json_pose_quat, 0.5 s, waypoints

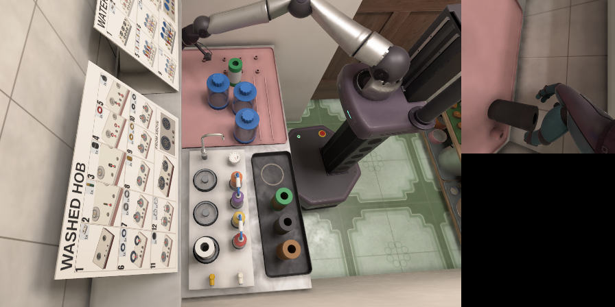R 802 -325 938, 45 -54 -71, 77 64 0, 73, tips 15 3 124, 24 91 125, 6 91 125, -10 40 66, -22 39 60. Base. Camera 673 526 1881, -8 -37 -92, -99 14 3
{"arm": {"position": [0.802, -0.325, 0.938], "rotation": [0.346, 0.392, 0.837, -0.159], "gripper": 0.073, "thumb": [0.015, 0.003, 0.124], "index": [0.024, 0.091, 0.125], "middle": [0.006, 0.091, 0.125], "ring": [-0.010, 0.040, 0.066], "little": [-0.022, 0.039, 0.060]}, "base": [0.000, 0.000, 0.000]}

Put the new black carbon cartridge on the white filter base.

{"arm": {"position": [0.817, -0.346, 0.913], "rotation": [0.346, 0.393, 0.836, -0.163], "gripper": 0.056, "thumb": [0.015, 0.012, 0.124], "index": [0.024, 0.082, 0.125], "middle": [0.006, 0.082, 0.125], "little": [-0.021, 0.039, 0.059]}}
